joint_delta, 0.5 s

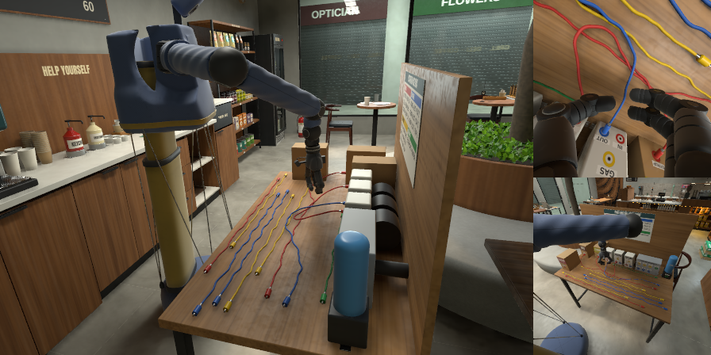R joints 84 59 -110 105 -63 -13 32, 683 -430 97, 7 -1 -100, -20 98 -2, 19, tips 0 -21 158, 15 20 160, -15 20 160. Torso joints 916. Base. Camera 543 -1743 637, -5 94 -34, 100 4 -5

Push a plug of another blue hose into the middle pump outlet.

R505464477592507474297501t500500500i500500500m500500500 T499 B500500500
